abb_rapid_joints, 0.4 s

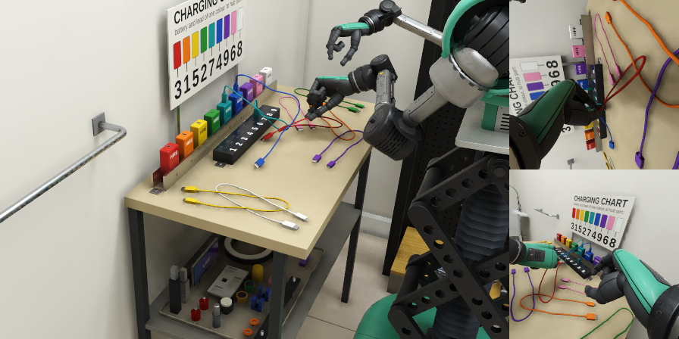R joints 4 39 15 95 100 -73 -37, 460 -303 163, 6 62 -78, 79 45 42, 14, tips 15 27 124, 15 67 126, 6 44 74, -10 40 66, -22 39 60. L joints 37 -5 -74 83 -29 -92 21, 454 -84 73, 41 65 -65, -85 53 -1, 0, tips 15 -40 125, 16 -54 126, 6 -45 63, -10 -42 56, -22 -41 51. Torso joints 309. Base. Camera 1 1328 744, 34 -80 -50, -91 -42 4
T_ROB_R: MoveAbsJ [3.8,39.4,15.2,94.9,100.4,-72.5,-37.3], vmax, fine, tool0;
T_ROB_R: g_MoveTo 13.9;
T_ROB_R: Set_thumb [15.3,26.6,124.2];
T_ROB_R: Set_index [15.3,67.3,125.6];
T_ROB_R: Set_middle [6.1,43.7,74.2];
T_ROB_R: Set_ring [-9.8,40.1,66.2];
T_ROB_R: Set_little [-21.5,38.7,59.8];
T_ROB_L: MoveAbsJ [36.9,-4.9,-73.7,83.4,-28.7,-92.5,20.6], vmax, fine, tool0;
T_ROB_L: g_MoveTo 0.0;
T_ROB_L: Set_thumb [15.1,-39.6,125.3];
T_ROB_L: Set_index [16.2,-54.0,126.3];
T_ROB_L: Set_middle [6.4,-44.6,63.4];
T_ROB_L: Set_ring [-10.0,-42.3,56.4];
T_ROB_L: Set_little [-21.7,-41.4,51.3];
Set_torso [309.1];
Set_base [0.0,0.0,0.0];

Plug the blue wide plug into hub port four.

T_ROB_R: MoveAbsJ [3.7,39.4,15.2,95.0,100.4,-72.5,-37.4], vmax, fine, tool0;
T_ROB_R: Set_thumb [15.5,26.5,124.1];
T_ROB_R: Set_index [15.0,67.3,124.8];
T_ROB_R: Set_middle [6.1,43.8,74.7];
T_ROB_R: Set_ring [-9.9,40.2,65.6];
T_ROB_R: Set_little [-21.3,38.6,59.8];
T_ROB_L: MoveAbsJ [41.4,-4.4,-76.4,83.5,-23.8,-106.2,29.0], vmax, fine, tool0;
T_ROB_L: Set_thumb [15.6,-51.4,121.3];
T_ROB_L: Set_index [18.2,-41.5,122.3];
T_ROB_L: Set_middle [6.4,-44.6,63.3];
T_ROB_L: Set_ring [-10.6,-41.8,57.0];
T_ROB_L: Set_little [-21.1,-40.6,52.0];
